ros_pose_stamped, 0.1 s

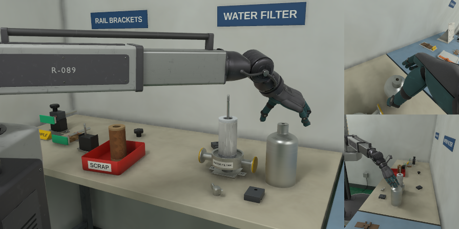R 468 -686 1008, 50 6 -86, 12 -99 0, 93, tips 15 -10 122, 21 103 119, 3 105 123, -13 105 120, -29 101 98. Camera -539 -494 1286, 96 13 -26, 12 -99 -3
pose: {position: {x: 0.4681, y: -0.6856, z: 1.0080}, orientation: {x: -0.964, y: -0.057, z: -0.260, w: 0.016}}
gripper: {position: 0.0931}
thumb: {thumb_x: 0.0151, thumb_y: -0.0104, thumb_z: 0.1222}
index: {index_x: 0.0212, index_y: 0.1034, index_z: 0.1191}
middle: {middle_x: 0.0035, middle_y: 0.1051, middle_z: 0.1233}
ring: {ring_x: -0.0126, ring_y: 0.1051, ring_z: 0.1197}
little: {little_x: -0.0285, little_y: 0.1014, little_z: 0.0985}

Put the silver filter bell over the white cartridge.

pose: {position: {x: 0.4705, y: -0.6859, z: 0.9968}, orientation: {x: -0.964, y: -0.057, z: -0.260, w: 0.016}}
thumb: {thumb_x: 0.0152, thumb_y: -0.0104, thumb_z: 0.1222}
index: {index_x: 0.0211, index_y: 0.1032, index_z: 0.1192}
middle: {middle_x: 0.0036, middle_y: 0.1044, middle_z: 0.1228}
ring: {ring_x: -0.0125, ring_y: 0.1052, ring_z: 0.1196}
little: {little_x: -0.0284, little_y: 0.1010, little_z: 0.0985}
